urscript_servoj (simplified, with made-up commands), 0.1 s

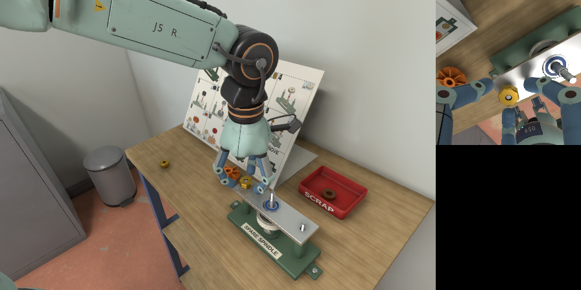R joints 17 12 95 4 64 133, 443 -130 116, -1 1 -100, -88 -48 0, 44, tips 0 -30 147, 26 15 147, -26 15 146. Torso joints 173. Base. Camera 183 -404 486, 47 65 -59, 77 -63 -9
servoj([0.2933, 0.2014, 1.6592, 0.0654, 1.1086, 2.3200])
rq_move(175)
set_thumb([0.000, -0.030, 0.147])
set_index([0.026, 0.015, 0.147])
set_middle([-0.026, 0.015, 0.146])
set_torso([0.173])
set_base([0.000, 0.000, 0.0000])

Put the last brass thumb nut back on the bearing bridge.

servoj([0.2835, 0.1759, 1.6330, 0.0610, 1.1591, 2.2528])
rq_move(176)
